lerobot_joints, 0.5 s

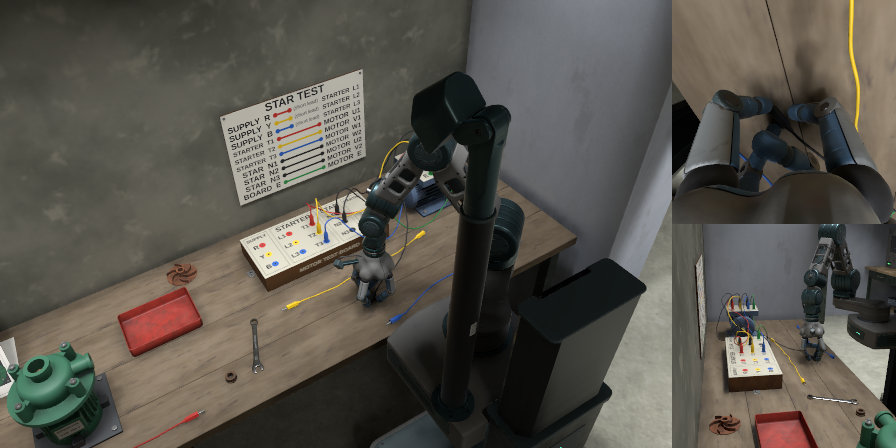R joints 50 -89 29 130 -5 20 102, 380 86 779, -4 7 -100, 49 -87 -8, 0, tips 0 -34 157, 20 0 157, 0 -24 98, -20 0 157. Torso joints 571. Base. Camera -532 624 2006, 67 -32 -67, -49 -87 -7
{"j1.pos": 49.7, "j2.pos": -89.3, "j3.pos": 29.4, "j4.pos": 129.7, "j5.pos": -5.0, "j6.pos": 20.0, "j7.pos": 102.1, "grip.pos": 0, "thumb_x.pos": 0.0, "thumb_y.pos": -34.1, "thumb_z.pos": 157.2, "index_x.pos": 20.4, "index_y.pos": 0.0, "index_z.pos": 157.2, "middle_x.pos": 0.0, "middle_y.pos": -23.7, "middle_z.pos": 98.1, "ring_x.pos": -20.2, "ring_y.pos": 0.0, "ring_z.pos": 157.4, "t1.pos": 571.1, "forward.pos": 0.0, "left.pos": 0.0, "turn_left.pos": 0.0}

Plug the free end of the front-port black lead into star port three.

{"j1.pos": 49.4, "j2.pos": -90.1, "j3.pos": 28.5, "j4.pos": 130.4, "j5.pos": -3.9, "j6.pos": 20.0, "j7.pos": 103.3, "grip.pos": 0, "thumb_x.pos": 0.0, "thumb_y.pos": -36.1, "thumb_z.pos": 158.1, "index_x.pos": 20.3, "index_y.pos": 0.0, "index_z.pos": 157.3, "middle_x.pos": 0.0, "middle_y.pos": -23.9, "middle_z.pos": 97.9, "ring_x.pos": -20.2, "ring_y.pos": 0.0, "ring_z.pos": 156.6, "t1.pos": 570.6, "forward.pos": 0.0, "left.pos": 0.0, "turn_left.pos": 0.0}
